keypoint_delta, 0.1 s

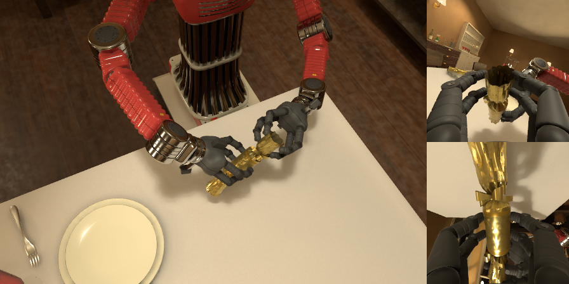R 87 829 376, 73 68 9, -23 11 97, 39, tips 19 -29 146, 18 26 146, -18 27 146, -18 -28 146. L 156 754 397, -58 -23 -78, -68 -40 62, 40, tips 19 30 146, 18 -26 146, -18 -26 146, -18 29 146. Camera 1748, 2 88 47, 100 -2 0

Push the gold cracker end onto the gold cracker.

R502497500499501515505498487t500511498i500484496m500484496r500517495 L494507499510505490490494509t500490498i500515496m500516496r500483495
